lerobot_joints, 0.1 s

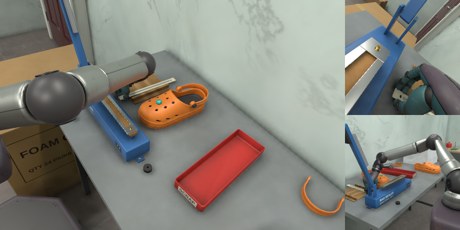R joints 52 66 66 84 -22 57 -79, 566 -8 817, 1 2 -100, 12 99 2, 17, tips 16 29 124, 24 61 125, 7 61 125, -10 42 57, -22 42 52. Torso joints 575. Camera 144 -644 1468, 54 47 -70, 73 -68 9
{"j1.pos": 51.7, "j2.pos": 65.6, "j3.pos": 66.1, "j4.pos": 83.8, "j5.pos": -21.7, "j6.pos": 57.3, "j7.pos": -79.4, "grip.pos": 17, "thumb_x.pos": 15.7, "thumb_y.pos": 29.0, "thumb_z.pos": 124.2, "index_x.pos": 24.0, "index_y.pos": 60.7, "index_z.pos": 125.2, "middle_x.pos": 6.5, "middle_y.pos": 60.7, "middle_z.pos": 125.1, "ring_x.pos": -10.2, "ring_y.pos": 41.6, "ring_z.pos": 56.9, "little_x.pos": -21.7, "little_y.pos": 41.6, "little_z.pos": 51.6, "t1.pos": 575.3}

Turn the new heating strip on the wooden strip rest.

{"j1.pos": 50.6, "j2.pos": 65.3, "j3.pos": 66.0, "j4.pos": 84.3, "j5.pos": -21.5, "j6.pos": 56.3, "j7.pos": -78.4, "grip.pos": 2, "thumb_x.pos": 17.3, "thumb_y.pos": 49.0, "thumb_z.pos": 118.0, "index_x.pos": 22.5, "index_y.pos": 51.6, "index_z.pos": 122.2, "middle_x.pos": 5.5, "middle_y.pos": 51.9, "middle_z.pos": 121.7, "ring_x.pos": -10.6, "ring_y.pos": 41.9, "ring_z.pos": 56.6, "little_x.pos": -21.7, "little_y.pos": 41.6, "little_z.pos": 50.6, "t1.pos": 575.4}
